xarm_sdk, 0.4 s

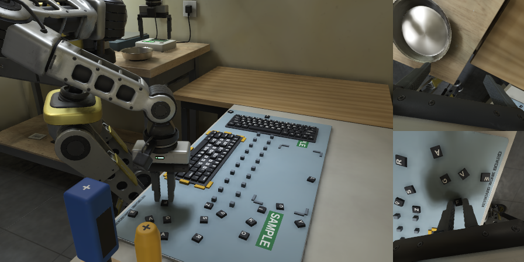R 110 -509 32, 0 0 -100, -92 38 0, 18. L 279 316 236, 0 0 -100, 87 -50 0, 110. Base. Camera -3 -1070 452, 29 86 -43, 95 -32 0
right.set_servo_cartesian([110.3, -509.3, 32.5, 179.8, 0.2, -112.4])
right.set_gripper_position(139)
left.set_servo_cartesian([278.7, 316.1, 235.9, -179.9, 0.0, 60.3])
left.set_gripper_position(850)
base.move(0.0, 0.0, 0.0)

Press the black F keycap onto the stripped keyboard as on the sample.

right.set_servo_cartesian([110.2, -508.6, 19.9, 179.9, 0.1, -112.4])
left.set_servo_cartesian([278.6, 316.0, 235.8, -179.9, 0.0, 60.3])
